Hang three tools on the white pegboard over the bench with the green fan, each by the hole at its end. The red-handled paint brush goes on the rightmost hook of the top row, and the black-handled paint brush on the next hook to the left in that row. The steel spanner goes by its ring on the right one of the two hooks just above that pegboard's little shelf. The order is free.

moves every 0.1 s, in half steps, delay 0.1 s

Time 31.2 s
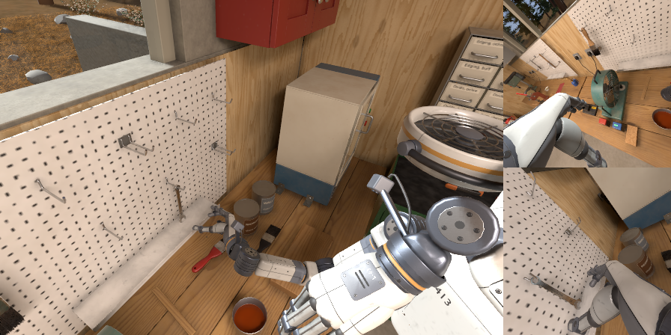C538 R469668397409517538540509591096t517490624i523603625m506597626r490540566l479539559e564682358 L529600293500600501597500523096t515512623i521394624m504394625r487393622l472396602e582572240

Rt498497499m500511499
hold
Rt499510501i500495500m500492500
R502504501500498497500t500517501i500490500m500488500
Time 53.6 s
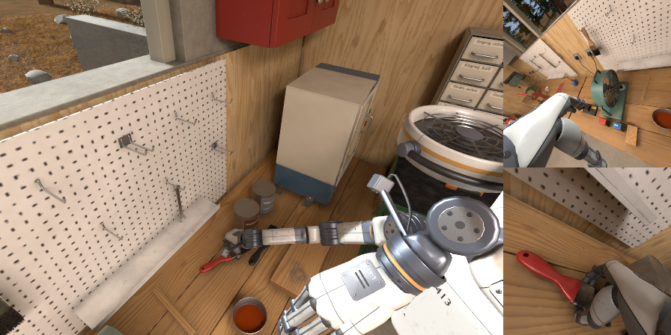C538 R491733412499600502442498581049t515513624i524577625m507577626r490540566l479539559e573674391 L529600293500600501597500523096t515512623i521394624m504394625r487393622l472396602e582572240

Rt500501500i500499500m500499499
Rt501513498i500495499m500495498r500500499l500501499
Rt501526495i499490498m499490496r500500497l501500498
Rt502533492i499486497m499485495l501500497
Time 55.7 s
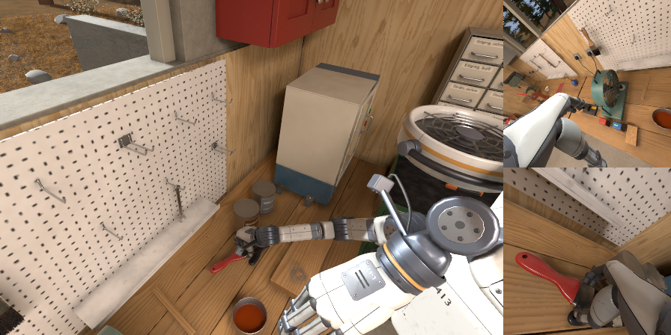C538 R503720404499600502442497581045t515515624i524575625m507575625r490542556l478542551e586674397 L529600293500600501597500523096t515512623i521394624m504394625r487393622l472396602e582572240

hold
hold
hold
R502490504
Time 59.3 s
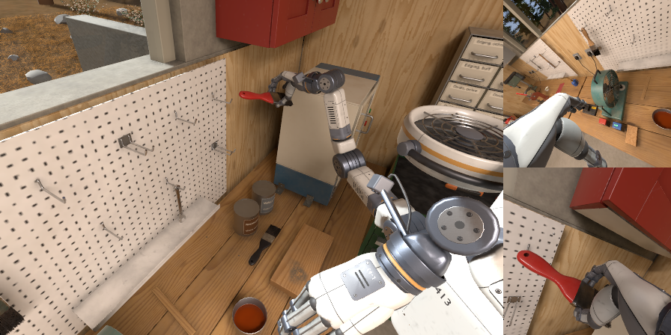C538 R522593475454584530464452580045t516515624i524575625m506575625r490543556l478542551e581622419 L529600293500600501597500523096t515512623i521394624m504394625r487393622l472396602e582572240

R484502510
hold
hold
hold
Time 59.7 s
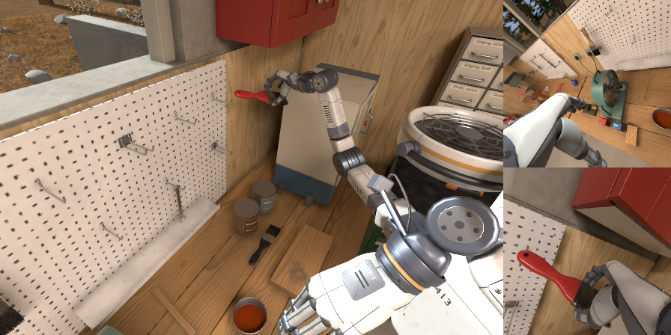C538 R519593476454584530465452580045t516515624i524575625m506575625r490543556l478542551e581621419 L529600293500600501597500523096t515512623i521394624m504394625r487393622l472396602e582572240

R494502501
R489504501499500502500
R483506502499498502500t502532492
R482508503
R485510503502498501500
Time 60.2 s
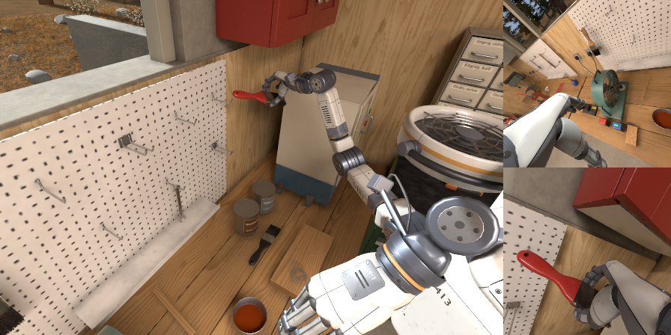C538 R516595476453584529464452580045t516515624i524575625m506575625r490543556l478542551e580621419 L529600293500600501597500523096t515512623i521394624m504394625r487393622l472396602e582572240

R490510502
R493512502
R495512503
R495512503
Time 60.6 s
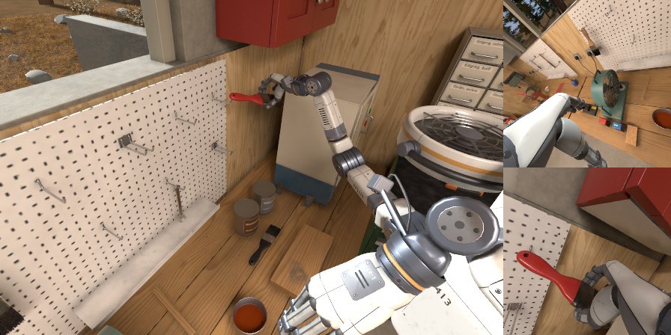C538 R514597477453583529464451580045t516515624i524575625m506575625r490543556l478542551e581622419 L529600293500600501597500523096t515512623i521394624m504394625r487393622l472396602e582572240

R495512503
R496514502
R496514502
R496510502
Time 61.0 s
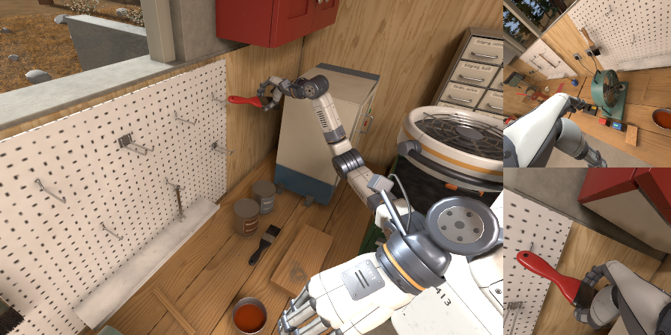C538 R513600478453583529464451580045t516515624i524575625m506575625r490543556l478542551e581624419 L529600293500600501597500523096t515512623i521394624m504394625r487393622l472396602e582572240

R496506502
hold
hold
hold
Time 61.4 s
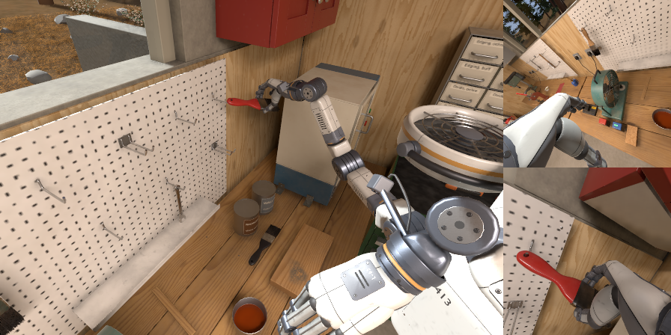C538 R513601478453583529464451579045t516515624i524575625m506575625r490543556l478542551e581625419 L529600293500600501597500523096t515512623i521394624m504394625r487393622l472396602e582572240

R501504498499502502500
R505512497499506507500
R505522494499512514500
R506534489500518523500
R504540485499522527500
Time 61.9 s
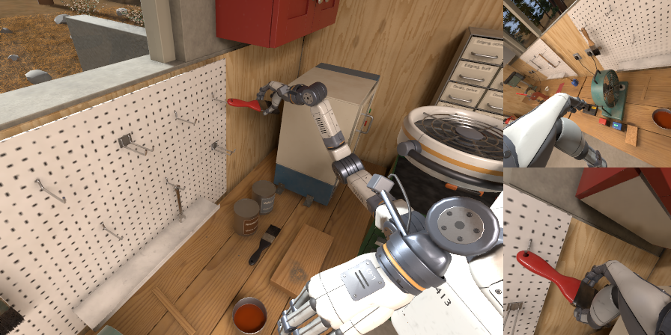C538 R513605476447578533476448582045t516515624i524575625m507575625r490543556l478542551e583633419 L529600293500600501597500523096t515512623i521394624m504394625r487393622l472396602e582572240

R501540483496522530500
R495536481495522532500t500533491
R491534480495520532500
R488532480495518532500
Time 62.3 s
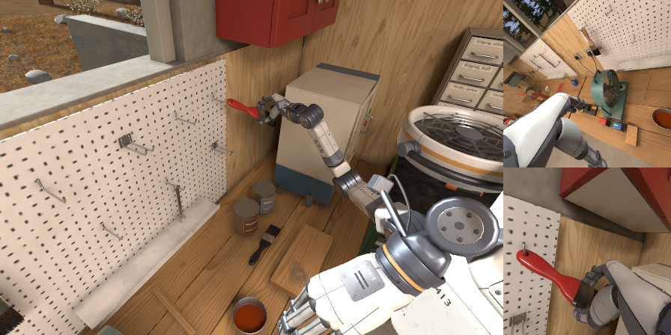C538 R512611472437566540497447585045t516515624i524575625m507575625r490543556l478542551e586645417 L529600293500600501597500523096t515512623i521394624m504394625r487393622l472396602e582572240

R483532479495518532500
R478530480494518533500
R474528482494516533500
R473528483494514533500
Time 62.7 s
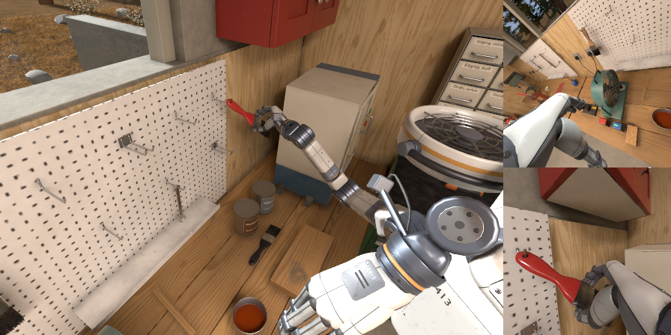C538 R507617468428551546521453586045t514515624i524575625m506575625r490543556l478542551e586653414 L529600293500600501597500523096t515512623i521394624m504394625r487393622l472396602e582572240

R470530483492512535500
R466530485492512535500
R466528488495510535500t504532492
R467526494498508532500
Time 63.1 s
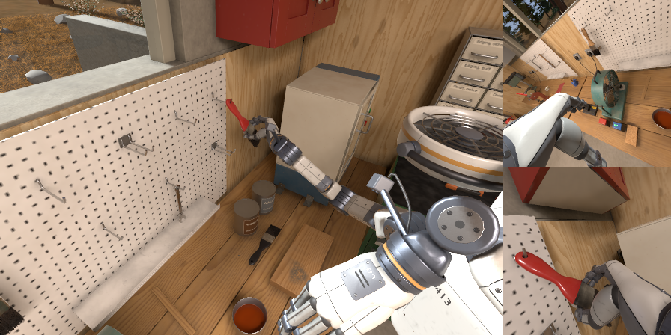C538 R501623465421534551540465585045t513515624i523575625m506576626r490543556l478542551e582658410 L529599293500600501597500524096t515512623i521394624m504394625r487393622l472396602e582572240

R469522503502504527500
R471518510505502522500
R472514513506500518500
R473512514506500515500
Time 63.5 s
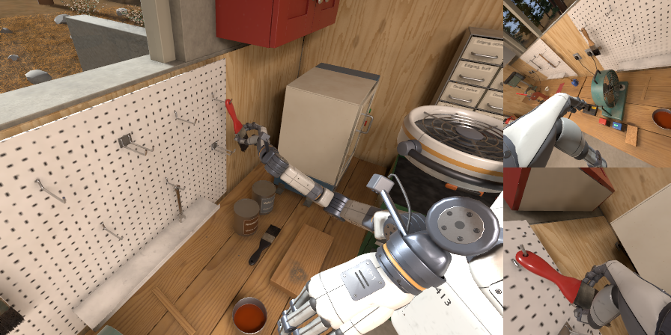C538 R494627466417517554548472583045t515515624i524575625m506575626r490543556l478542551e578660407 L529600293500600501597500523096t515512623i521394624m504394625r487393622l472396602e582572240

R472512516504500514500
R473510517504502511500
R476506514502502510500
R480502509504500508500
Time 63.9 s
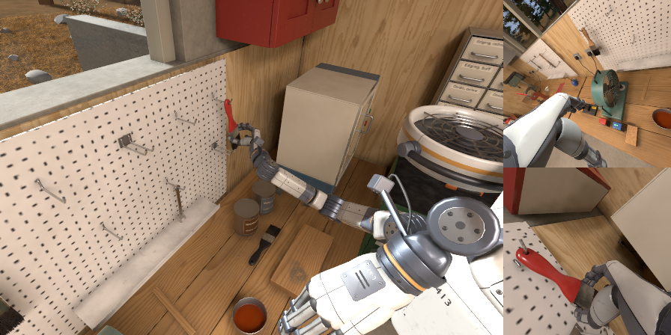C538 R488628469416507554551473582045t515515624i524575625m507575626r490543556l478542551e573660405 L529600293499600501597500523096t515512623i521394624m504394625r487393622l472396602e582572240

R485500506502500507500
R492498504
hold
hold
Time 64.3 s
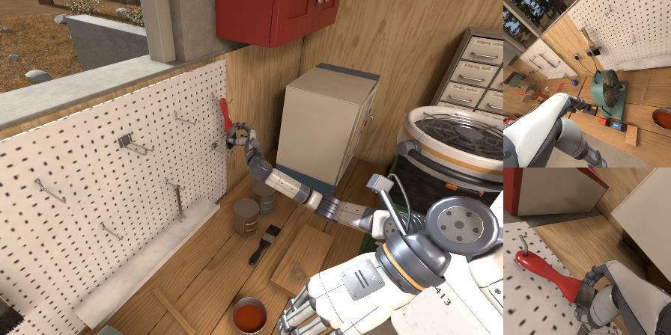C538 R485628470416503554552475582045t515515624i524575625m506575626r490543556l478542551e571659404 L529600293500600501597500524096t515512623i521394624m504394625r487393622l472396602e582572240

hold
R500500500t503525495i499487498m500488497
R500502500t501509499i500496499m500496499
Rt500499500i500501500m500501500
R501502498t500497500i500503500m500503500
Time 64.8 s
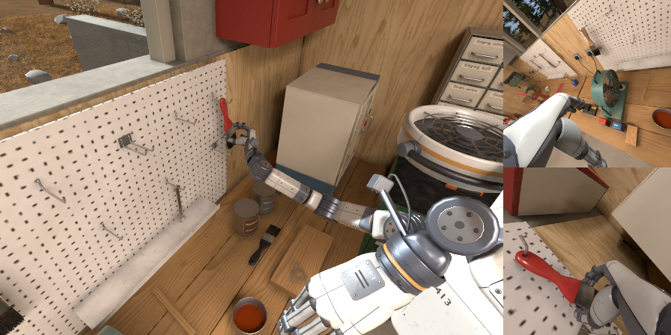C538 R485628470416503554552475582047t515514624i524576625m507576626r490543556l478542551e571659404 L529600293500600501597500523096t515512623i521394624m504394625r487393622l472396602e582572240

Rt500496500i500505500m500505500
Rt500490500i500513500m500513500r500499502l501498504
R503500500t500492500i500510500m500510500r500498506l500499503
R505502497t500496500i500505500m500506500r500499504l501498506
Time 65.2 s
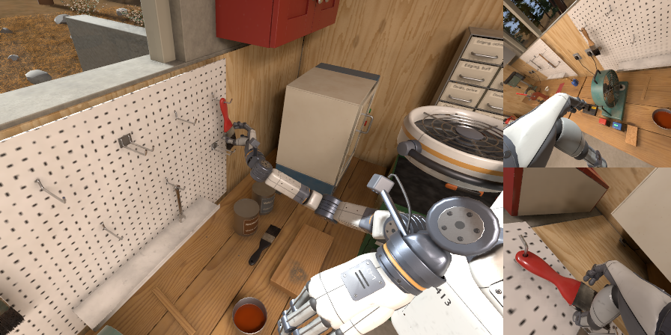C538 R485628470416503554552474582067t515505624i524587625m507587626r490542559l478540553e571660404 L529600293500600501597500523096t515512623i521394624m504394625r487393622l472396602e582572240

R515502491t500501500l500499503
R527500486m500499500r500500502l500500503
R542500473l500500502
R557500464r500500502
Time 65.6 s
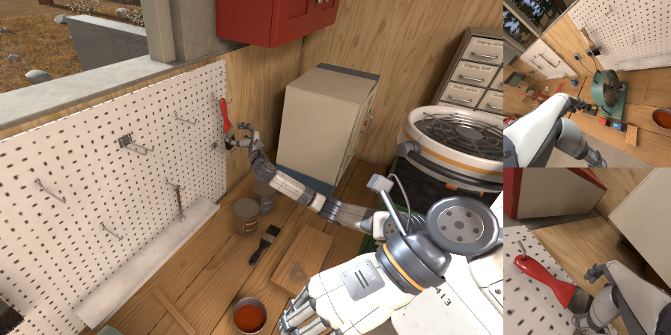C538 R491629466416503554552475582067t515506624i524587625m507588626r490541562l478540557e576663404 L529600293500600501597500523096t515512623i521394624m504394625r487393622l472396602e582572240

R569498458501498496500r500500502e565532496
R573498456502494491500r500500502l501500501e575526496
R568496457503488484500r500500502l501500501e575518499
R561496459502484478500l501500501e576508502
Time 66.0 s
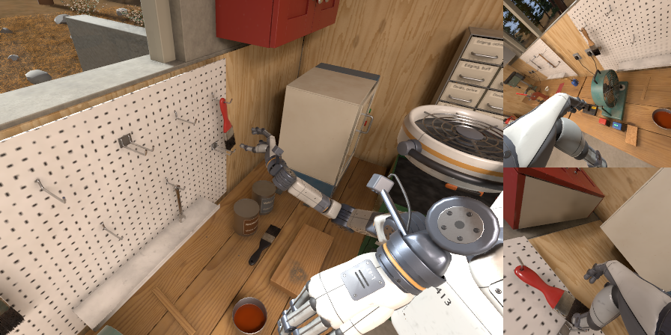C538 R506628457414508551546471584067t515506624i524587625m507587626r490541565l479539559e591669403 L529600293500600501597500523096t515512623i521394624m504394625r487393622l472396602e582572240

R551496462501480473500r500499501
R545496467503478471500
R541502468504478470500r500499501
R539508470504478470500
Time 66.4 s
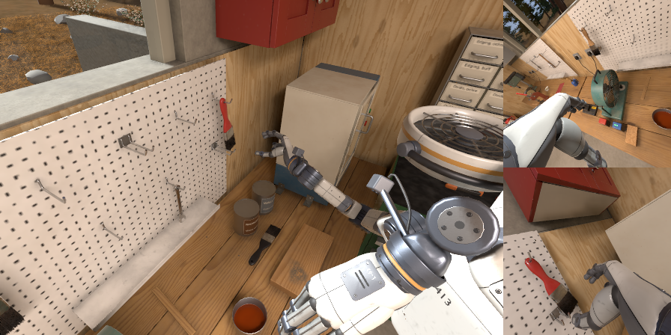C538 R516629449411526538526461589067t515506624i524587625m507587626r490540566l479539559e606668404 L529600293500600501597500523096t515512623i521394624m504394625r487393622l472396602e582572240

R537514470504478470500
R532520472504478470500e566472501
R528526474504478470500e564468500
R527532476502478468500e557472497
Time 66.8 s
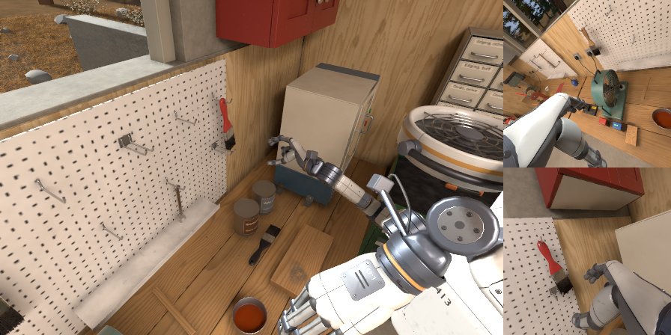C538 R523634442415546524502455589067t515506624i524587625m507587626r490540566l479539559e620662404 L529600293500600501597500523096t515512623i521394624m504394625r487393622l472396602e582572240

R523538478501478470500e543486488
R519544479503478471500e529500483
R516550480504478470500e524504483
R515556481502478468500e520504485
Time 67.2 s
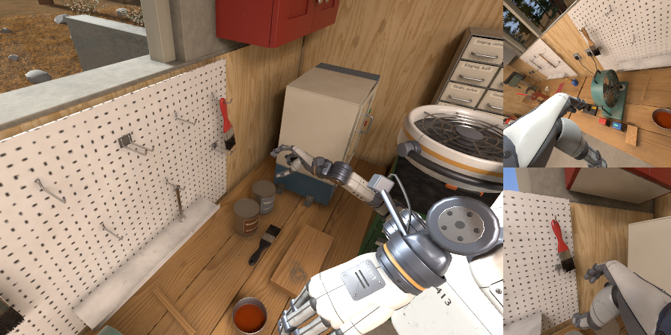C538 R529645437426566511474456586067t515506624i524587625m507587626r490540566l479539559e628661401 L529600293500600501597500524096t515512623i521394624m504394625r487393622l472396602e582572240

R512562484502478468500e511508486
R508570486502478468500e507512485
R506574487504478470500e506508489
R502578488504478470500e502508491
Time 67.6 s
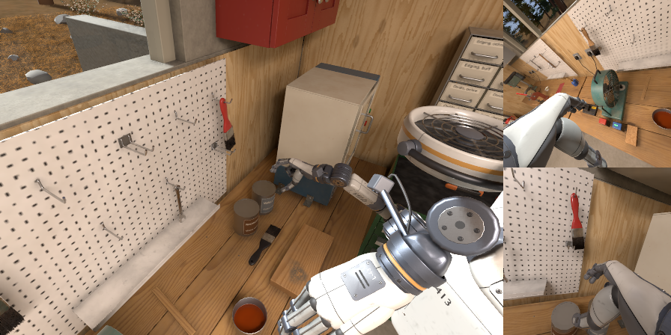C538 R531659434440580503454462580067t515506624i524587625m507587626r490540566l479539559e630663398 L529600293500600501597500523096t515512623i521394624m504394625r487393622l472396602e582572240

R499586489502478468500e500502500
R498592490502478468500e502492507
R495596493503480471500e493500505
R492598494503480471500e483510502
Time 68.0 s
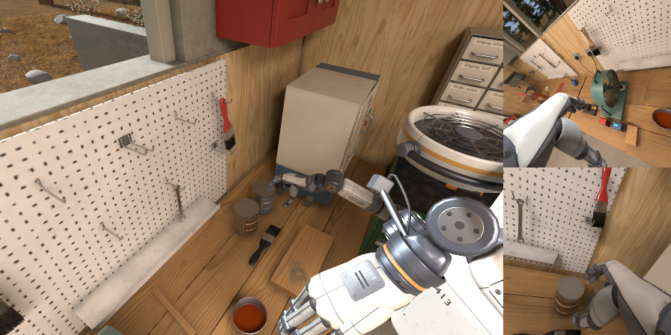C538 R531682431462592496433475570067t515506624i524587625m507587626r490540566l479539559e629663398 L529599293500600501597500523096t515512623i521394624m504394625r487393622l472396602e582572240

R492600494503480471500e479506507
R492602494503480471500e479500514
R491602495503482474500e476498517
R491602495503484477500
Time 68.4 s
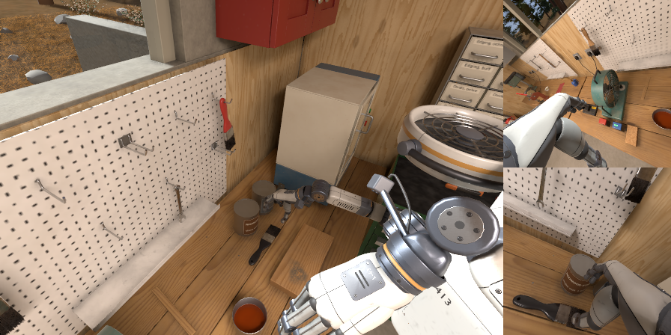C538 R530704430482598494420489559067t515506624i524587625m507587626r490540566l479539559e624664401 L529600293500600501597500523096t515512623i521394624m504394625r487393622l472396602e582572240

R493594497502486481500
R494586498501490486500
R496572499
R497554500501498498500
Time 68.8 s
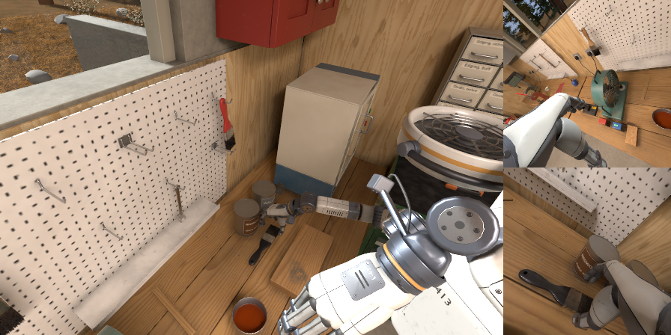C538 R529721430491599494416496553067t515506624i524587625m507587626r490540566l479539559e619666402 L529600293500600501597500523096t515512623i521394624m504394625r487393622l472396602e582572240

R500536500
R500522500
hold
hold
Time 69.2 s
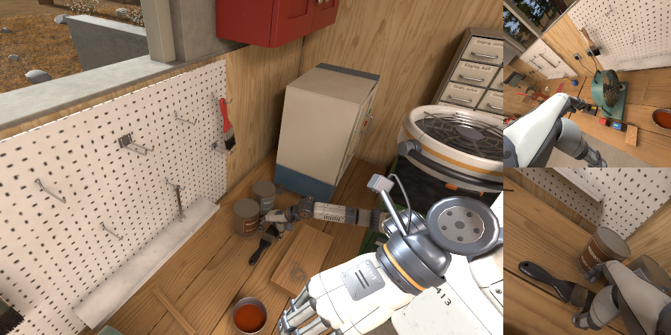C538 R529726430491599494415496553067t515506624i524587625m507587626r490540566l479539559e618668401 L529600293500600501597500524096t515512623i521394624m504394625r487393622l472396602e582572240

R500500500
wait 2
R499502502
R498506503
R496508502
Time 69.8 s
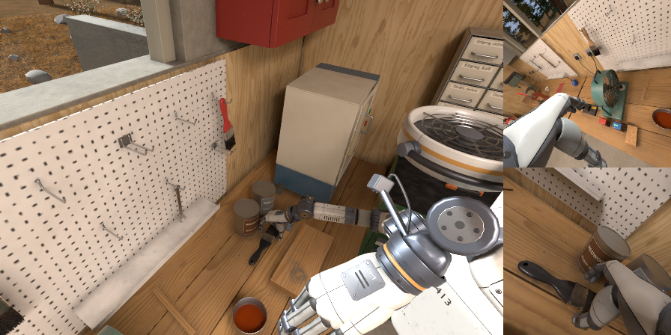C538 R529727430491599494415496553067t515506624i524587625m507587626r490540566l479539559e617668401 L529600293500600501597500523096t515512623i521394624m504394625r487393622l472396602e582572240

R497508500
R497508500
R499508502
R498508503
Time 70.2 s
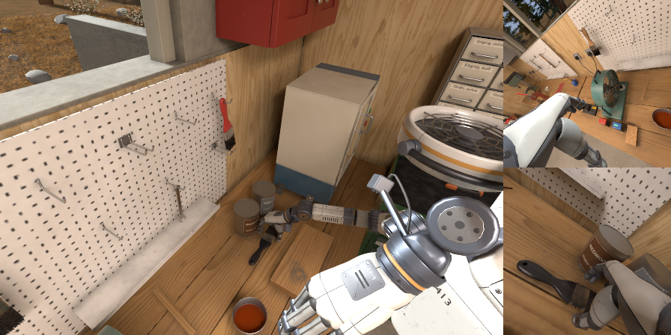C538 R528729430491599494415496553067t515506624i524587625m507587626r490540566l479539559e616668400 L529600293500600501597500523096t515512623i521394624m504394625r487393622l472396602e582572240

R496508502
R497510500
R500512500501498498500
R500512500
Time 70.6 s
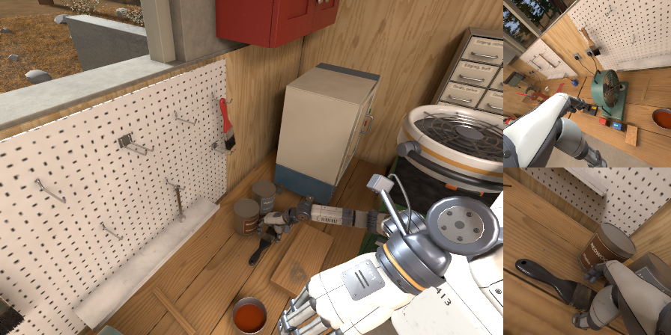C538 R528731431492599494415496553067t515506624i524587625m507587626r490540566l479539559e615669400 L529600293500600501597500523096t515512623i521394624m504394625r487393622l472396602e582572240

R500510500500500500500
R500512500
R500512500
R500512500
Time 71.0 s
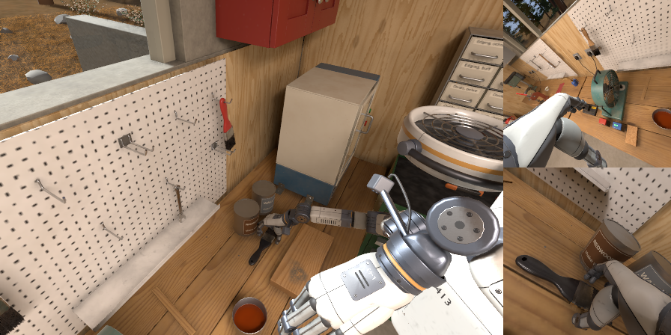C538 R528733431492599494415496553067t515505624i524587625m507587626r490540566l479539559e615670400 L529600293500600501597500523096t515512623i521394624m504394625r487393622l472396602e582572240

R500500500
hold
hold
hold
